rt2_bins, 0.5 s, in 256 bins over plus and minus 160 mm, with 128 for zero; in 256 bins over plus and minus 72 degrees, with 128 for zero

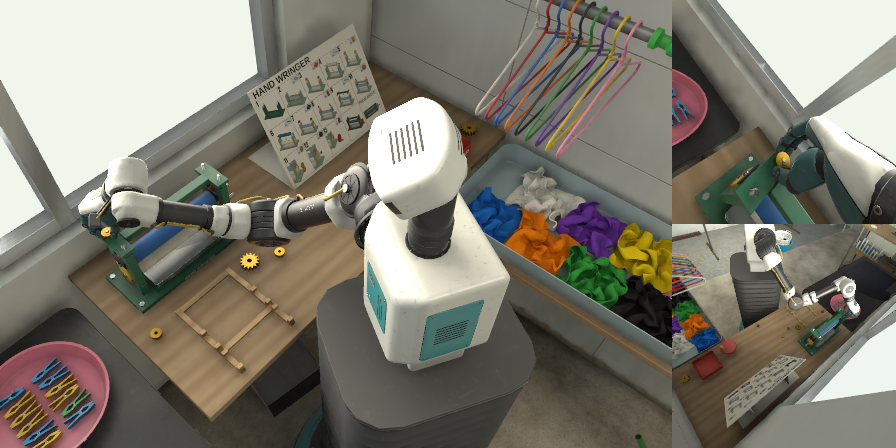R 538 -470 198, 1 2 -100, 80 -60 0, 18, tips 15 31 124, 24 62 125, 7 65 125, -10 40 60, -21 40 54. Base. Camera 302 468 1255, -19 -59 -78, -95 31 0

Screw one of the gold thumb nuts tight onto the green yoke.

0 130 128 128 128 128 40 255 130 136 121 127 125 127 127 122 124 127 129 126 128 129 126 128 128 128
